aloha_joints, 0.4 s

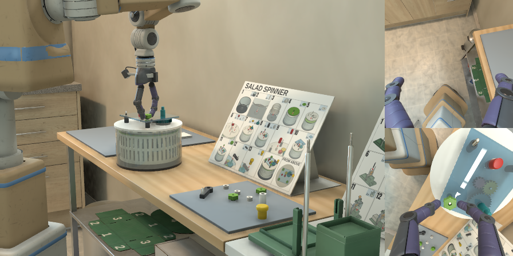R joints 97 40 -110 109 -73 -1 165, 362 -283 182, 1 -1 -100, 99 -12 1, 32, tips 0 -24 146, 0 24 146. L joints 115 17 -126 116 -75 -9 -44, 419 272 251, 34 31 -89, 67 -74 0, 126, tips 0 95 133, 0 -94 134. Torso joints 636. Base. Camera -1196 -1069 500, 91 37 -21, 37 -93 -1
[2.004, 0.299, -2.195, 2.021, -1.304, -0.162, -0.762, 1.00, 0.000, 0.095, 0.133, 0.000, -0.094, 0.134, 1.690, 0.698, -1.928, 1.905, -1.277, -0.020, 2.887, 0.25, 0.000, -0.024, 0.146, 0.000, 0.024, 0.146, 0.636, 0.000, 0.000, 0.000]

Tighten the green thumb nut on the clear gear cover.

[2.004, 0.299, -2.195, 2.021, -1.304, -0.162, -0.762, 1.00, 0.000, 0.095, 0.133, 0.000, -0.095, 0.133, 1.694, 0.699, -1.927, 1.907, -1.280, -0.016, 2.886, 0.29, 0.000, -0.026, 0.146, 0.000, 0.026, 0.146, 0.636, 0.000, 0.000, 0.000]
